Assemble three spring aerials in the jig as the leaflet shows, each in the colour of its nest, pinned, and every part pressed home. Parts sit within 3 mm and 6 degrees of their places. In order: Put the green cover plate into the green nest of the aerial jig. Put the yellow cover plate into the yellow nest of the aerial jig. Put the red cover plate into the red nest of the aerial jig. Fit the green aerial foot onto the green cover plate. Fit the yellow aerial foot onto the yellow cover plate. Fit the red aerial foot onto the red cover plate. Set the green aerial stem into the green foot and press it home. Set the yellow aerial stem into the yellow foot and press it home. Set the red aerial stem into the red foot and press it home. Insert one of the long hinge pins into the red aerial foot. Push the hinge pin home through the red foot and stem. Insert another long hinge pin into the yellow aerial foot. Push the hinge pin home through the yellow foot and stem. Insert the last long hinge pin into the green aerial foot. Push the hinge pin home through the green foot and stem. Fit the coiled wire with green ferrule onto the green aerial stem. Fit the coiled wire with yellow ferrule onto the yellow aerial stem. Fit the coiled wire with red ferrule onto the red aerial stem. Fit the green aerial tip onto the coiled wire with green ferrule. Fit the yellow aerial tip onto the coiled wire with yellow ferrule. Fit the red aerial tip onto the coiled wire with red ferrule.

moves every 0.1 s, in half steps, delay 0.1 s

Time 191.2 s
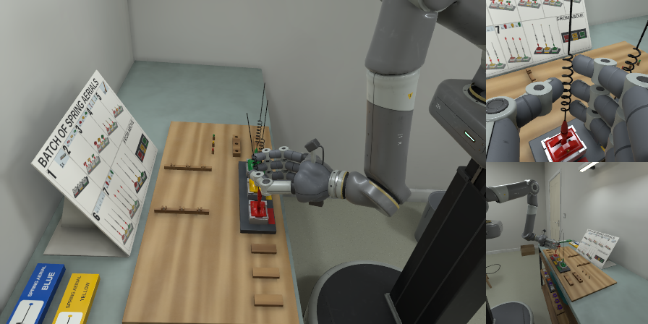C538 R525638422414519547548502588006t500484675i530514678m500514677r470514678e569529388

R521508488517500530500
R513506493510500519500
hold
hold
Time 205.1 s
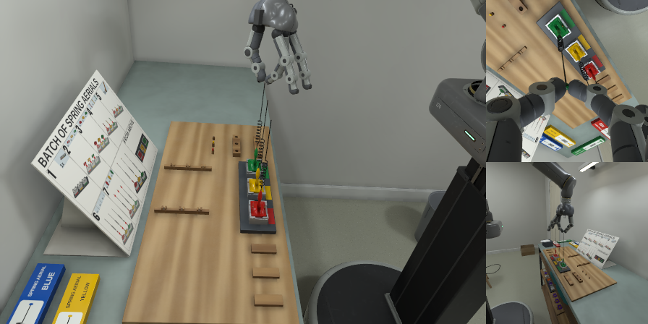C538 R525596466499599484577491437001t500487675i530600675m500511678r470599675e618503506

R498508500
R500506500
R502504500
R502504500
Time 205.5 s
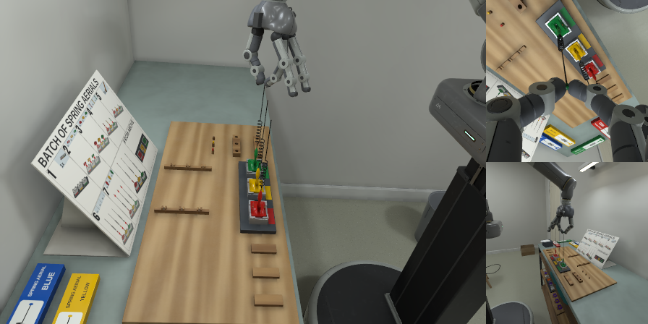C538 R525598466499599483578490438001t500487675i530600675m500511678r470599675e617504506

R500502500
hold
hold
R500506500t500511495m500483492
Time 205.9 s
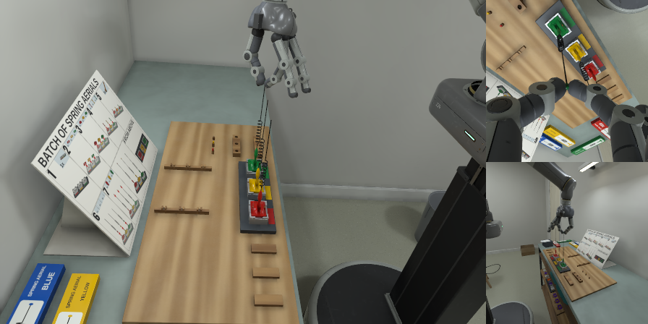C538 R525598466499599483578490438001t500487675i530600675m500511678r470599675e617504506

R500510500t500517493i500501499m500474487r500500499e499510506
R500508500t500518492i500500499m500473486
Ri500499500r500499500
Ri500497501m500472485r500496502
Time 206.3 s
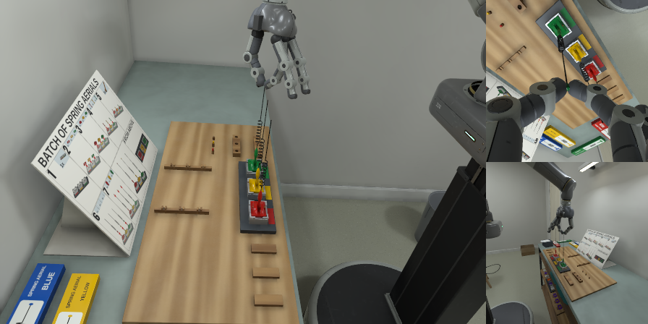C538 R525599466499599483578490438000t500488675i530599674m500511677r470599674e617505506

Ri500496502r500496502
Rt500512495i500497501m500479490r500498501
Rt500504498i500501500m500492497r500501499
R500502500t500499500i500503499m500501500r500503499
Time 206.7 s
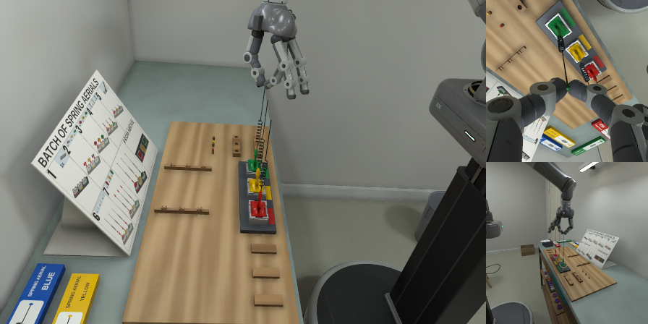C538 R525599466499599483578490438000t500488675i530596676m500511677r470596676e617505506

Rt500498500m500502500
Rt500497500m500503500
Rt500496500m500503500
R500494498t500494500i500512493m500504500r500512492
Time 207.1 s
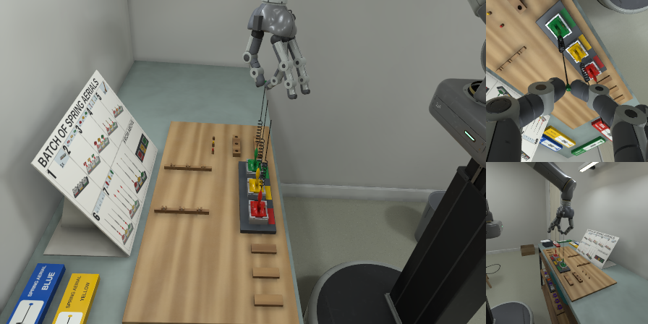C538 R525599466499599483578490438005t500485675i530599675m500514678r470599675e617505507

R498470500i500516490r500519488
R490448505500494500500i500520486r500519487
R458454519502474500500i500514490r500514490
R423476532504454498500i500510492m500501500r500509493e423548494
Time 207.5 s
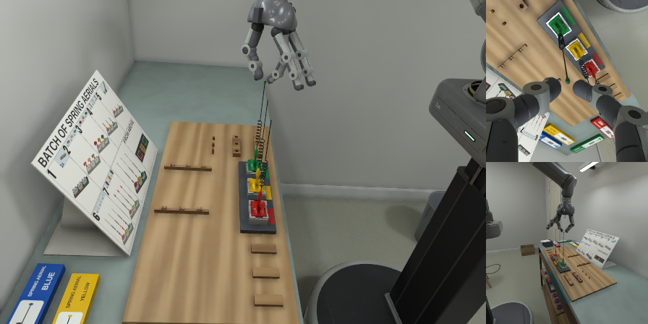C538 R523592467499599483580491441013t500480675i530616664m500517678r470617663e615504505

R406500542506444497500t500499501r500506495e403570492
R410520544506440497500i500503497e404574486
R440550541506442499500e423576494
R464582538506448499500r500501499e450578505
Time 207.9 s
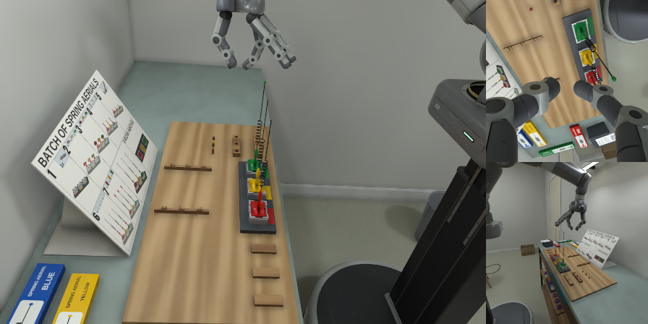C538 R505593475508599487597490479015t500479676i530624658m500518678r470624658e595520503

R476598541506464501500e469572511
R482600540506480501500e481564510
R486600538506492501500e485562510
R486602536506498501500e485562508
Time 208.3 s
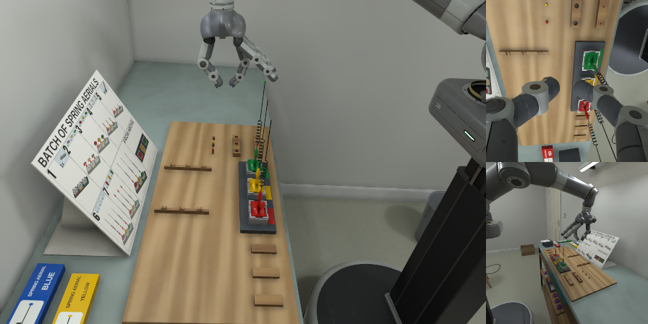C538 R500613484511599493599489503015t500479676i530625657m500518678r470624657e589535504

R484602538506500501500e487564505
R484602536506500503500
R486602538506500503500
R486602538506500501500
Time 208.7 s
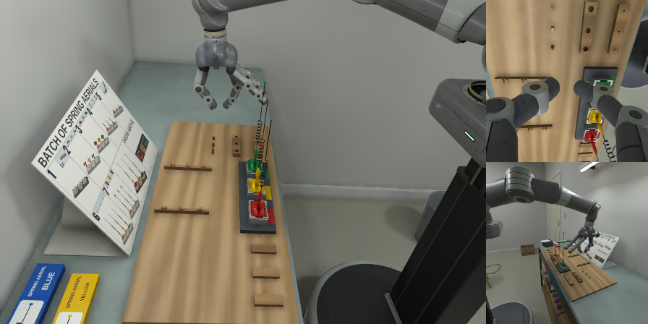C538 R496635492510599497599490503015t500479676i530625657m500518678r470624657e585549504

R485600534506500501500e483564490
R487596528e485564490
R494580517504500502500e489550489
R499558506e497534494
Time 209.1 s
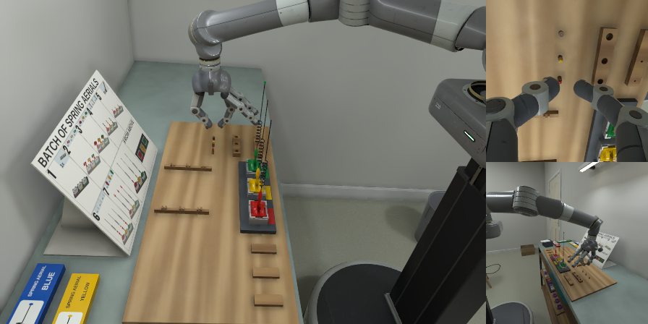C538 R494656499510599499599490503015t500479676i530625657m500518678r470624657e581562501

R500530500
hold
hold
hold
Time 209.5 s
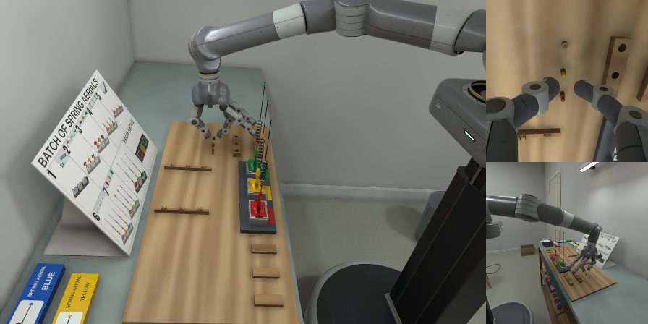C538 R493662499510600500599490503015t500479676i530625657m500518678r470624657e581564501

hold
R500518502t500501500
R500534502
R500538500
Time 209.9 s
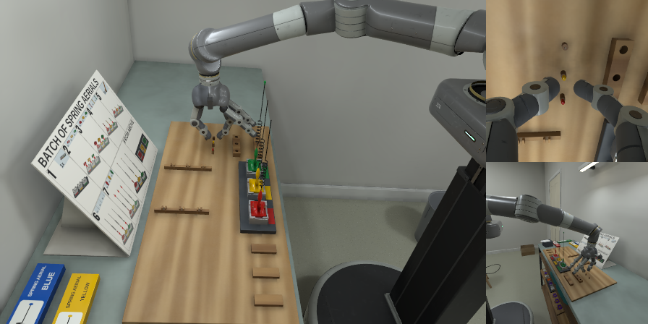C538 R494665499510599500599490503015t500480676i530625657m500518678r470624657e581566500

R500528500
R502516500
hold
hold
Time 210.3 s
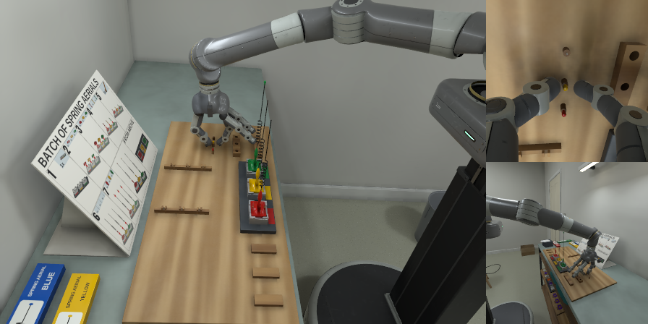C538 R494669499510600500599490503015t500480676i530625657m500518678r470624657e580569499

Rt500505500m500496500
Rm500495500
Rt500506500
Rt500503500m500495500
Rt500500499m500495500
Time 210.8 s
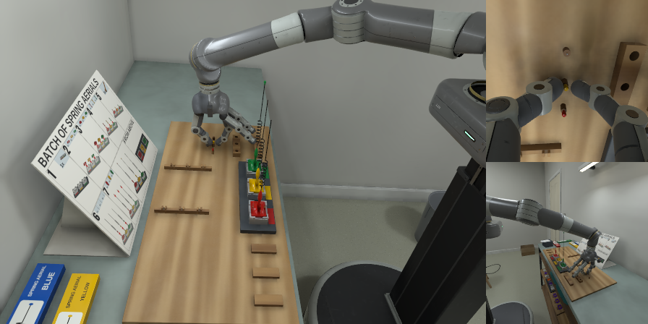C538 R494669499510600500599490503006t500484676i530625657m500514678r470624657e580568500

Rm500495500
Rt500504499m500498499
Rt500508498i500496503m500494497r500496503
Rt500512496i500493506m500489494r500493506
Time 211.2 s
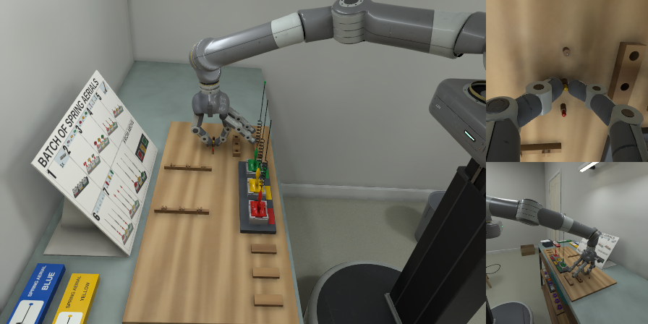C538 R494669499510600500599490503004t500484676i530625657m500511678r470624657e580568500

Ri500492506m500487494r500492506
Ri500492506m500487494r500492506
Rt500510496i500492506r500492506
Ri500492505r500492505
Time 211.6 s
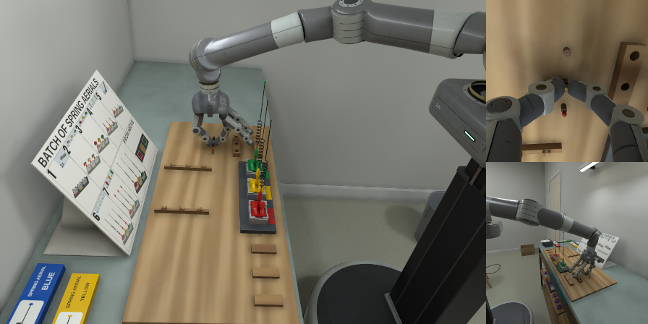C538 R494669499510600500599490503001t500486676i530615664m500510677r470615664e580568500

Ri500492505r500492505
Ri500492505r500492505
R500498500i500492504r500492505
R500494500i500492504r500492504
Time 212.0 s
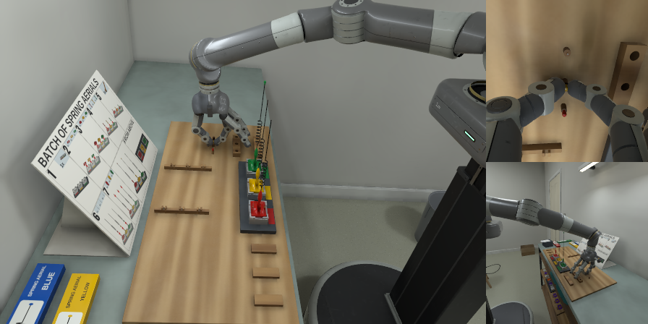C538 R494669499510600500599490503001t500486676i530606670m500510677r470606670e580568499

R500484500i500493504r500492504
R502460500r500493504
R502436496i500496503r500495503
R504414485i500496502e516448516
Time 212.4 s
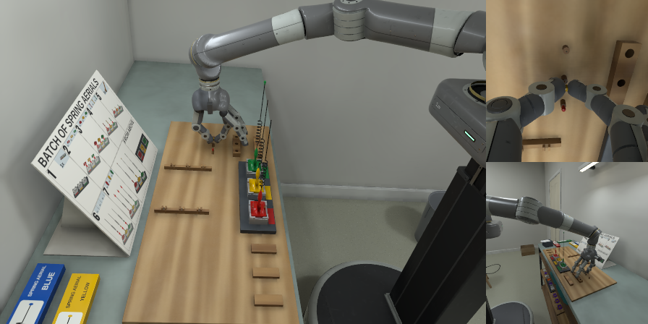C538 R494663499510600501600490502001t500486676i530598674m500510677r470597675e582563501

R509402475e518442516
R515396466e517430512
R516396464e519428508
R514396462e516432502
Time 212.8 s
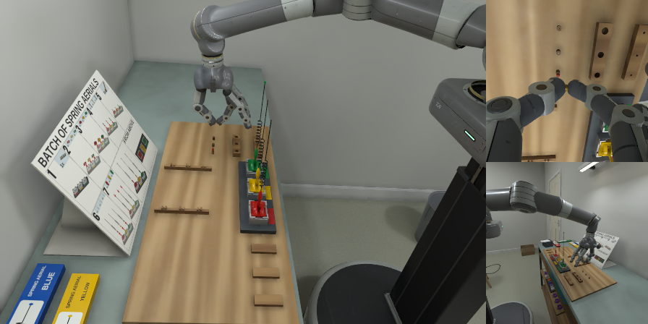C538 R496642494509600501600491503001t500486676i530595676m500510677r470595676e586548505

R514396460e514432497
R514396460e513432493
R514396460e513432489
R514396462e512434485
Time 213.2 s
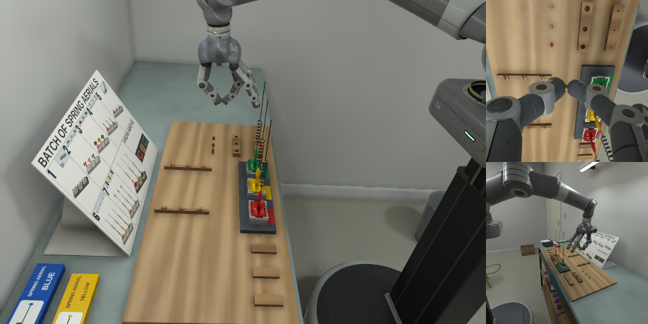C538 R499619485509600501600491503001t500486676i530595676m500510677r470595676e589533504

R514396462498504498500e514434482
R516398458498516498500e516432478
R521404453500530498500
R535434436500540498500
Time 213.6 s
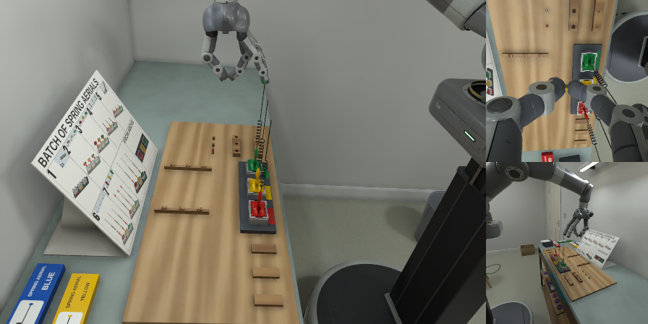C538 R503597477509600500599491494001t500486676i530595676m500510677r470595676e593517499

R550468418498544500500e532436482
R559490411498546500500e535444486
R561500411498546498500e532446480
R561502409498544498500e527446473
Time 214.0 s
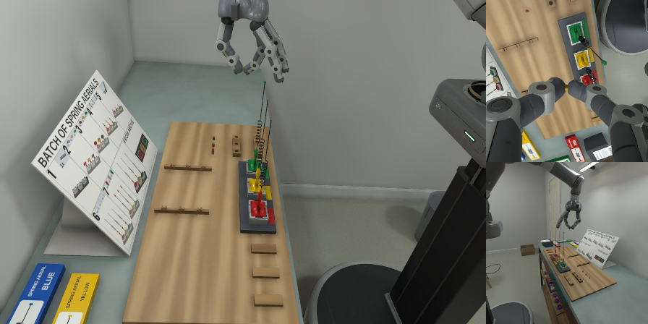C538 R515590460508600497592492462001t500486676i530595676m500510677r470595676e601503495

R555504414498540498500e525452471
R542514437498530498500e514470480
R524522463498518498500e503490492
R508516485
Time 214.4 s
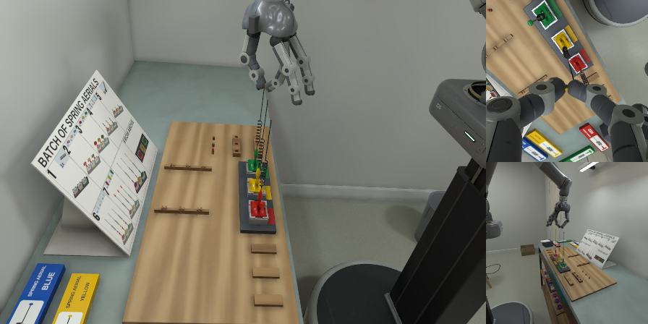C538 R525593444507600495579491439001t500486676i530595676m500510677r470595676e605496491

R502506496498502500500
hold
hold
R500506500
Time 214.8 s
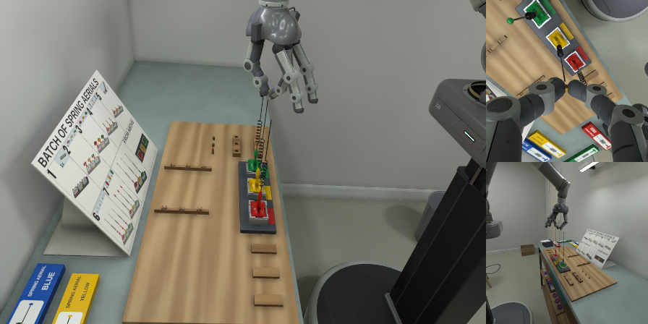C538 R526594443507600494578491438001t500486676i530595676m500510677r470595676e605496491

R500514500
R500514500
R498512498
R498510498
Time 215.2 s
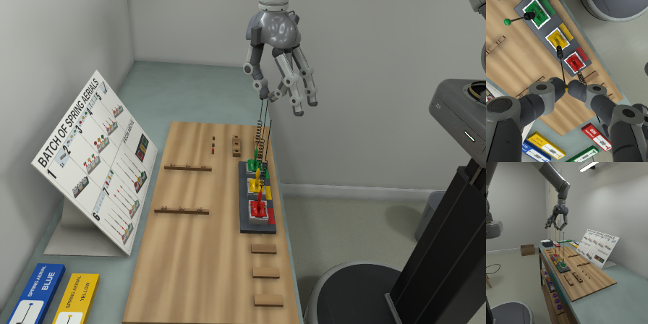C538 R526597443507600494578490438001t500486676i530595676m500510677r470595676e604497491

R500506498
R500506500
R500506500
hold
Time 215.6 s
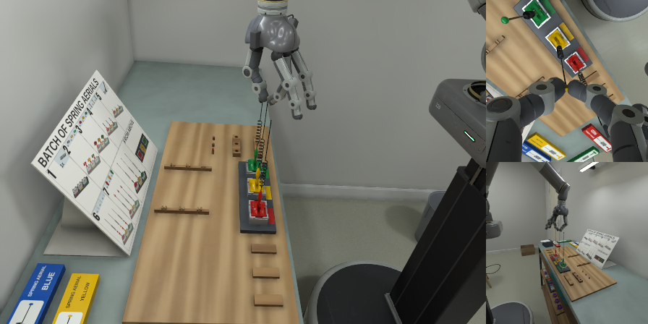C538 R526598443507600494578490438001t500486676i530595676m500510677r470595676e603498491

hold
hold
R500506500t500515494i500502499m500480491r500502499
R500512500t500519491i500501500m500475487r500501499
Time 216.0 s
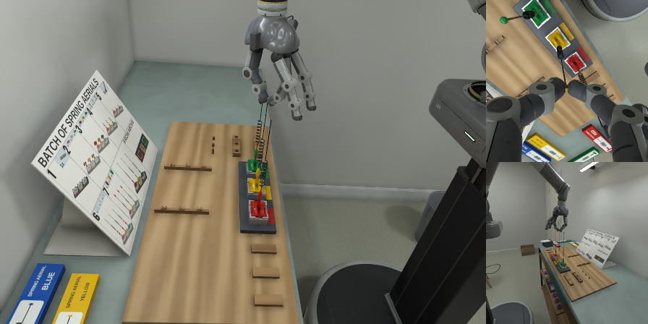C538 R526599443507600494578491438001t500486676i530595676m500510677r470595676e603498491

Rm500474486
Ri500499500r500499500
Rm500473486
hold
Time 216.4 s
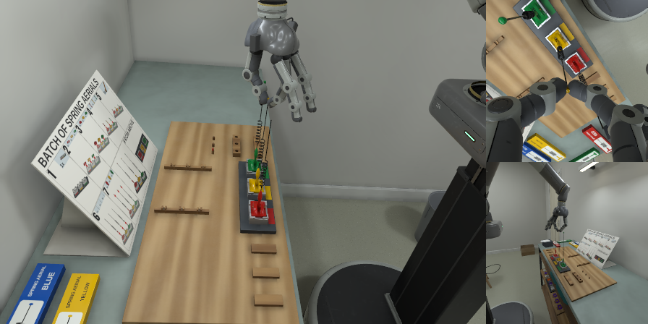C538 R526599443507600494578491438000t500488675i530595676m500510677r470595676e603498491

Rt500513494m500479490
R500502500t500504498m500493497
Rt500499500m500501500
R500502502t500498500m500502500
Rt500497500m500502500
R500500500t500496500m500503500
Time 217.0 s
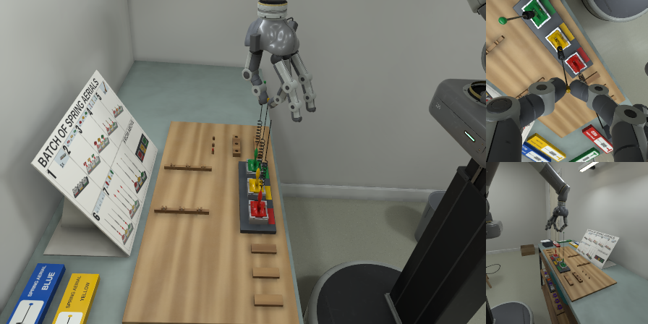C538 R526600443507600494578491438004t500486675i530595676m500513678r470595676e603498491

R500494498t500494500i500515493m500504500r500514493
R498470500500498500500i500520489m500504500r500520489e506492497
R495448509500494500500r500517490e512488497
R478454539500480500500i500516489r500515489e501506508
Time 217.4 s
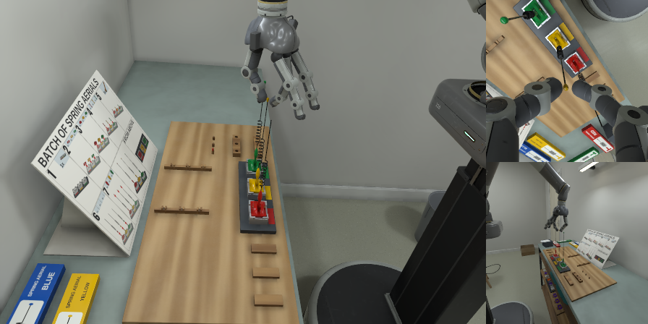C538 R525595443507600494578491439013t500481675i530610668m500517678r470609668e604496491

R459472569500466500500t500499501i500512491r500512491e486532522
R445488586500458498500i500508493e475548527
R441496591502454500500i500503497r500505496e469554525
R443498589502452500500i500504496e468556521
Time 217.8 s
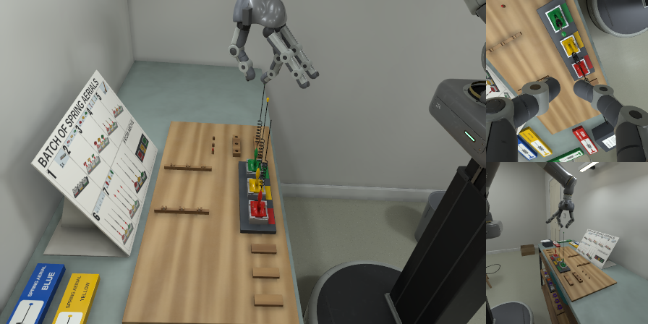C538 R516589458509599496592490461015t500480676i530621660m500518678r470623658e600506496

R445498588500454500500i500503497r500501499e467554516
R443500591500456502500i500503497e467554512
R447506586502458502500i500503497e467554508
R460538561502474502500i500503497
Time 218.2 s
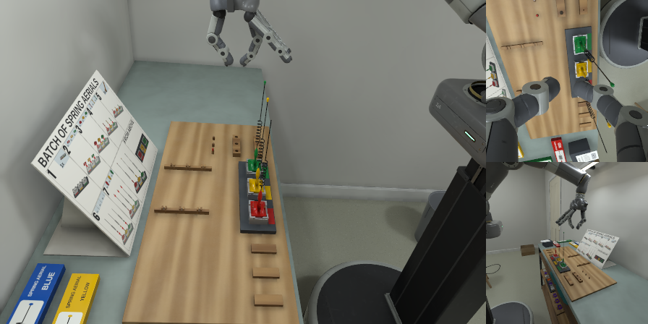C538 R504589477510599498599490495015t500479676i530619662m500518678r470624657e592518499

R476576535i500503497
R484598520e486556516
R489604511i500506494e486558516
R491606509e488562515
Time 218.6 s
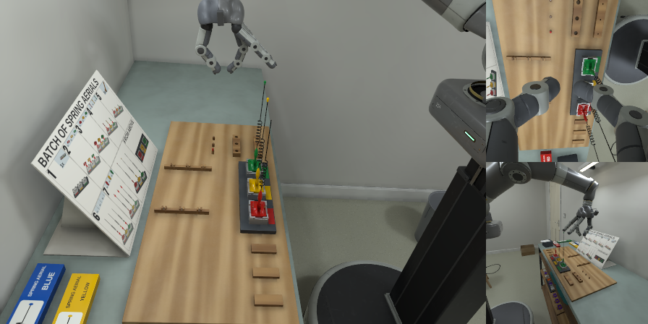C538 R498605485510599499599490503015t500479676i530618663m500518678r470624657e588530501

R491608507e487562511
R491608507e487562507
R489606507e486562503
R489606509e484564500
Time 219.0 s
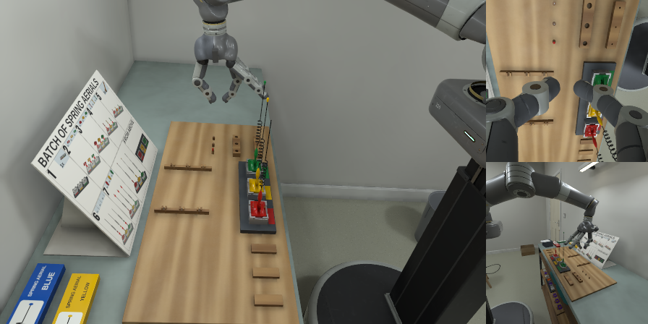C538 R496629487510599500599490503015t500480676i530619662m500518678r470624657e585544503

R491606509e486564498
R493604509e490566497
R492598505e487564493
R496580502
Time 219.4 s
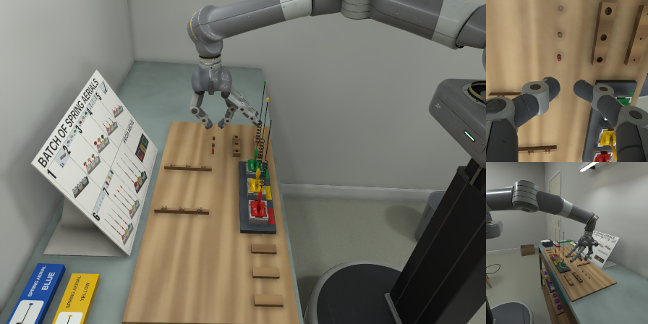C538 R494651489510599500599490502015t500480676i530619662m500518678r470624657e581558501

R498558500
R500528500
hold
hold
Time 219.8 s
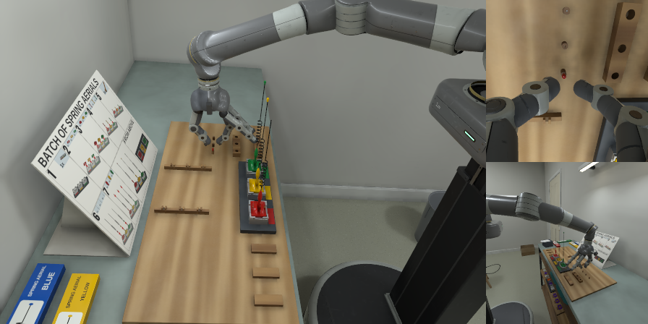C538 R494662489510600500600490502015t500480676i530619662m500518678r470624657e581563500

hold
hold
R500518498
R500534498
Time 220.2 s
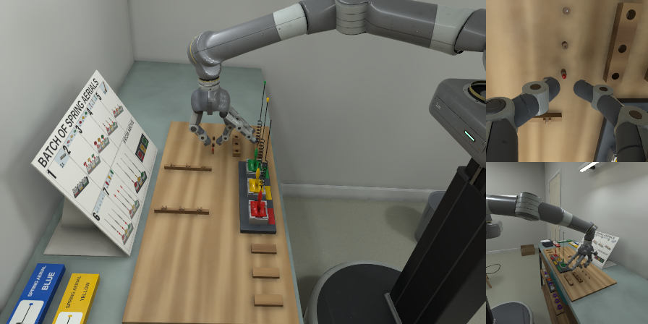C538 R494663489509600500600491502015t500480676i530619662m500518678r470624657e581563500

R500538498
R500528500
R502514502502500500500
hold
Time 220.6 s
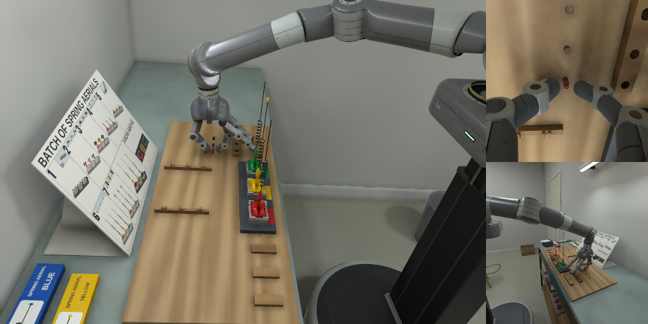C538 R494669489510600500600490502015t500480676i530619662m500518678r470624657e580567499

hold
R500500500
Rt500505500m500497501
Rt500506500m500496501
Rm500495500
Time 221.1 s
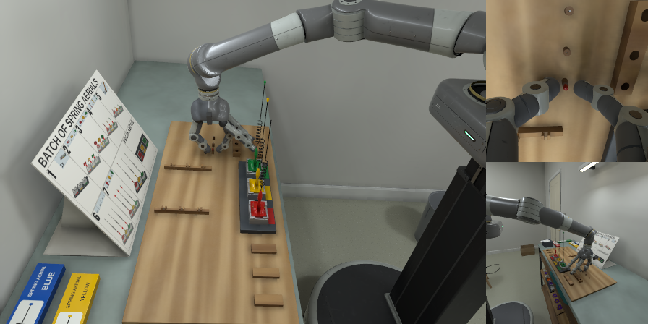C538 R494669489510600501600490502012t500481676i530619662m500517678r470624657e580567499

Rt500506500m500494500
Rt500501500m500494500
Rm500494500
Rt500504498m500496498
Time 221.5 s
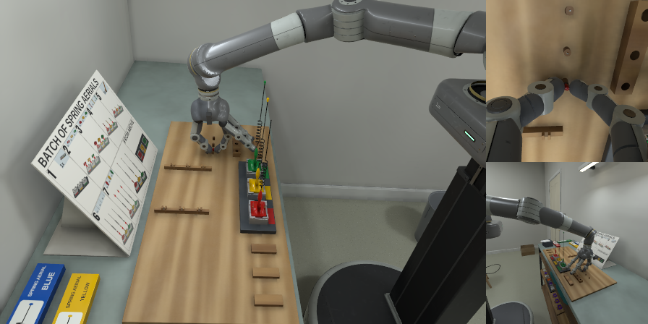C538 R494669489510600501600490502004t500485677i530619662m500512679r470624657e580567499

Rt500509496i500503498m500492495r500495504
Rt500512495i500498501m500487493r500493506
Ri500494504r500493506
Ri500492506r500492506
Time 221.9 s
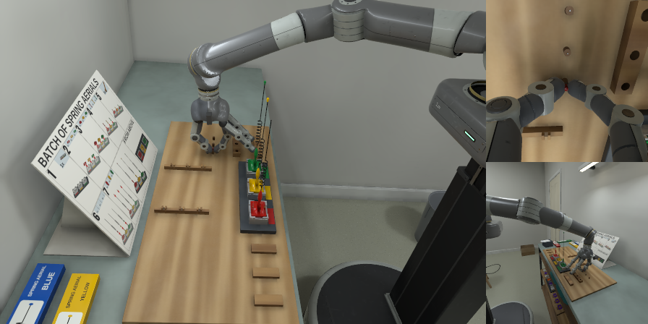C538 R494669489510600501600490502001t500486676i530618663m500510678r470620661e580567499

Ri500492505r500492506
Ri500492505r500492506
Ri500492505r500492505
Ri500492505r500492505
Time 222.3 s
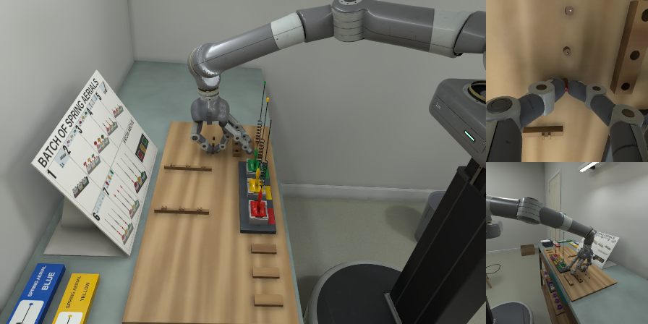C538 R494669489510600501600490502001t500486676i530608669m500510678r470611668e580567499

Ri500492505r500493504
R500494500i500493504r500492504
R500484500
R500464500r500494503e507482507
